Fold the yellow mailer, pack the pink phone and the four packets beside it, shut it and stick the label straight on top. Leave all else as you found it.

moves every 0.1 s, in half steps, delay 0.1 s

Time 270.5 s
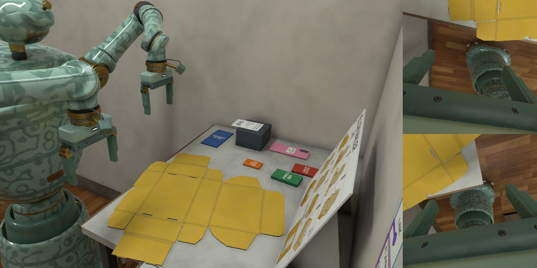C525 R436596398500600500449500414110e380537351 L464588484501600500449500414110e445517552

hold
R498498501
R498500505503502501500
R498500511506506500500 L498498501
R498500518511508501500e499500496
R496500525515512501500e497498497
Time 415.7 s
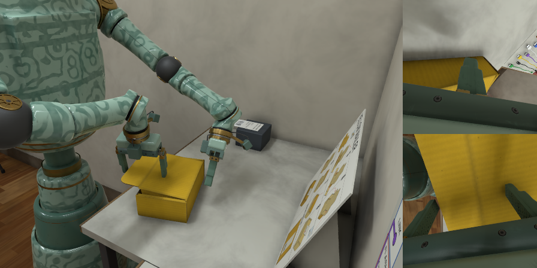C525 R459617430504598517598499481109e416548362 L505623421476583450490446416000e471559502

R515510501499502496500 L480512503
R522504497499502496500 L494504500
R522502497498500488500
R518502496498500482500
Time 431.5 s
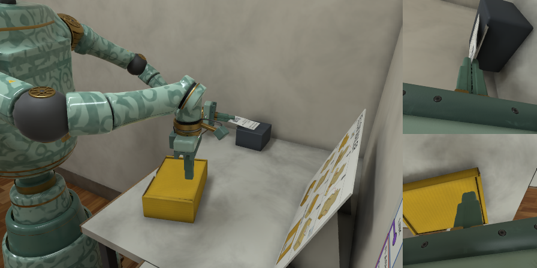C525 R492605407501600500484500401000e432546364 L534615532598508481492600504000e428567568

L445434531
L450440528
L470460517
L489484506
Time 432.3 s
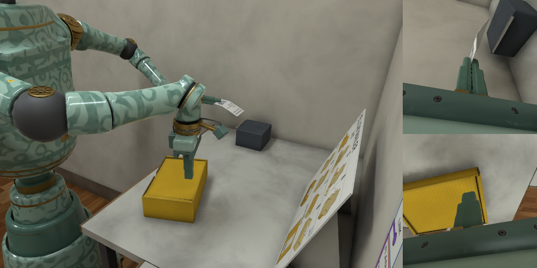C525 R492605407501600500484500401000e432546364 L521601539598509481492600504000e417554582

R496502495 L452502390500490500500e521534469
L454502391500490500500e527540461
L455504393501490502500e526550453
L452506392501490502500e525558443
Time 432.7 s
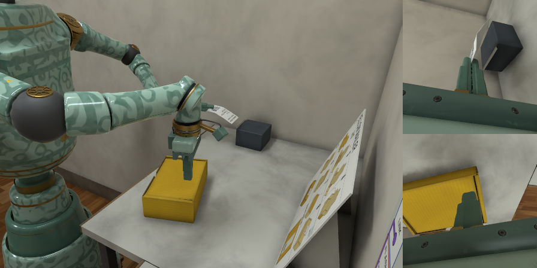C525 R492606406500600500483500402000e432546364 L512601517599508487492600504000e421561577

L452504392500490500500
L452504392500490500500
L455504393501490502500
L455504393501490502500e508564406
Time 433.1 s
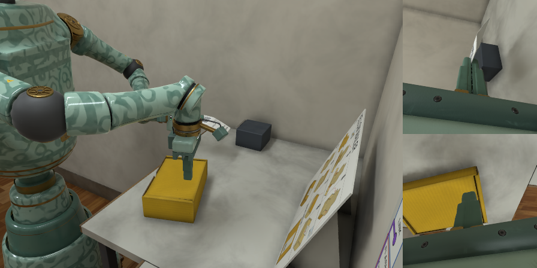C525 R492606406500600500483500401000e432546364 L502603493599510495491599504000e426575562

L453504393500492500500e503560398
L453504393500492500500e492558391
L453504393500490500500e484552385
L452504392501490502500e478542379
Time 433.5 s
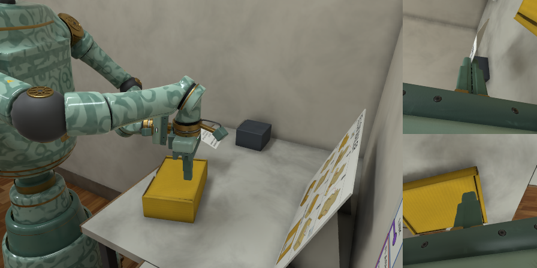C525 R492606406500600500483500401000e432546364 L492604470599510501490599504000e426589540

L452504392499490503500e473532376
L453504393498490501500e467522378
L452504392500492500500e462512376
L455504399501492502500e462500384
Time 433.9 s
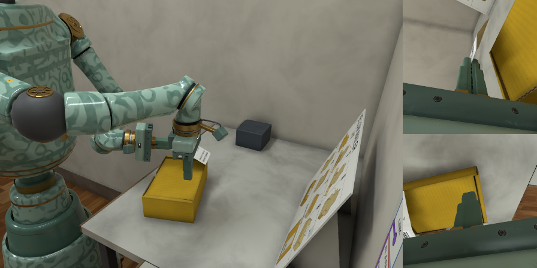C525 R492606406500600500483500401000e432546364 L482605446599511509489599502000e420596513

L470502436
hold
hold
hold
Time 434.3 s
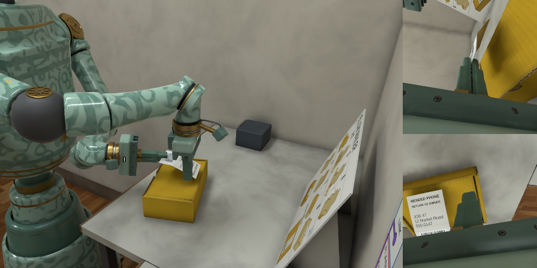C525 R491606406500600500483500401000e432546364 L476605432598511513488599502000e415596497

R502514544 L498514501
R504528587 L497530503500502500500
R508534609498500501500 L496536506
R507534601 L494534506500504500500
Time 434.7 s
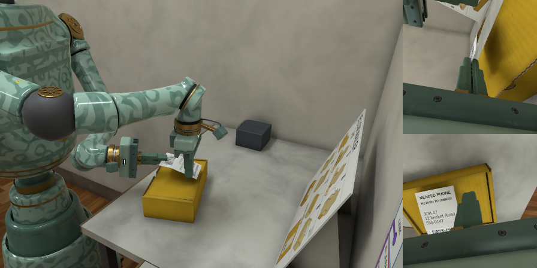C525 R492609415500600500483500401000e435548371 L475609432599512512488599502000e414597497

R502532561 L491534503
R501530521 L492534501
R500528500 L496520499
R497526499
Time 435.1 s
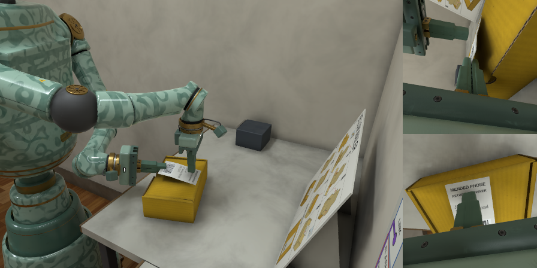C525 R493616429500600499482499402000e437552384 L474616433599511511488599503000e413598498

R498520501 L498500501
R500516500
R500510500
hold
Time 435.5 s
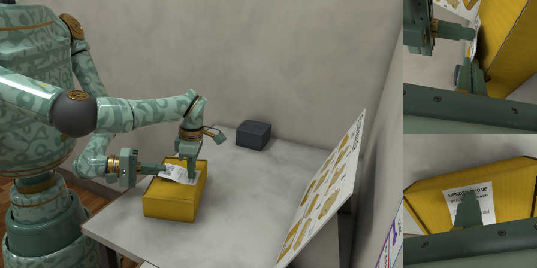C525 R493620429500600500483500402000e437554385 L474617433599512511488599503000e412598498

hold
L498500501498500501512
hold
hold
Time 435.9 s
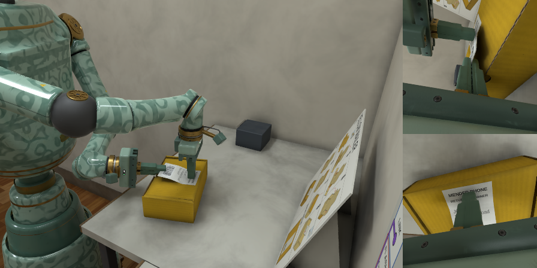C525 R493620429500600500483500402000e437554385 L474617433599512511488599503011e412598498

hold
L485496511500500500508
L459486529
L451476555503500501511e482522559
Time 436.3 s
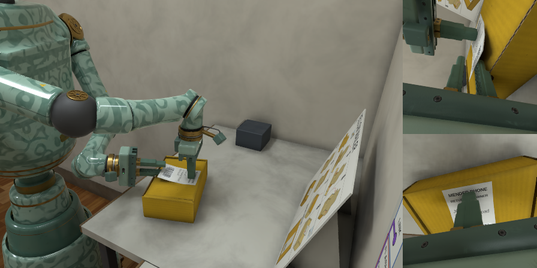C525 R493620429500600500483500402000e437554385 L473616434599511510488599502019e412599499

L468456574e496514575
R498498501 L495458578499502504520e509504583
R496482501 L519468568499510515500
R480474505 L533476559500516523520
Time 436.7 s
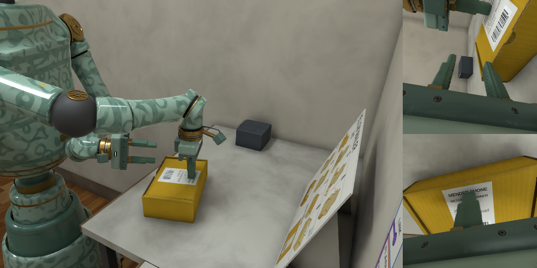C525 R493620429500600500483500402000e437554384 L466609447599514509486599502050e410602515

R453480510 L534478556500518525500
R446498508 L531480555498518526520
R463516504 L533480554498518526500e535460585
R482524504 L533482554498518526520e537450584
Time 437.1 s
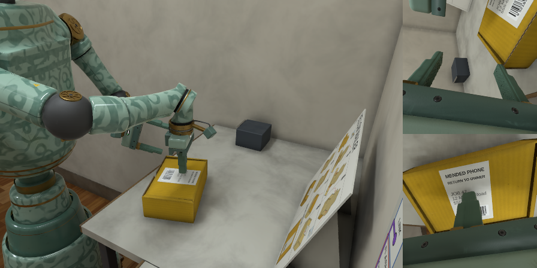C525 R487616431501600500483500402000e436553378 L472605458595530498470595505085e417597533

R494520502 L533482554498518526500
R498512501 L523484543500514519500
R497508499 L509490520501508508500
R497498499
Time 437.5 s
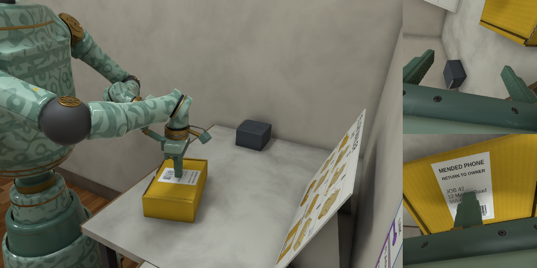C525 R483621431500600500483500402000e435555378 L479601471586549485452587509110e424586550

R496482499
R480472503
R451476510
R444496511
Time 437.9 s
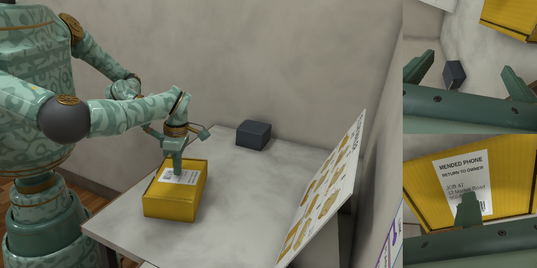C525 R482617431500600500483500402000e435553376 L480601471585550484451587510110e424585551

R464516506
R484524503
R494522502
R497516499
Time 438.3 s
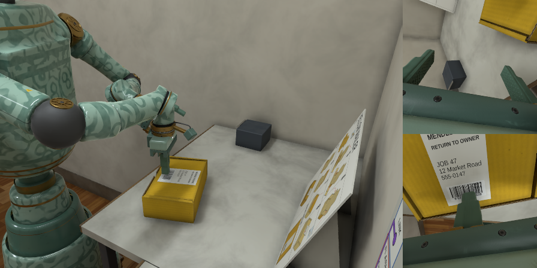C525 R473619433500600500483500402000e433554373 L479601471585550484451587510110e424585551

R497510499
R497508499 L500500500
hold
hold
hold
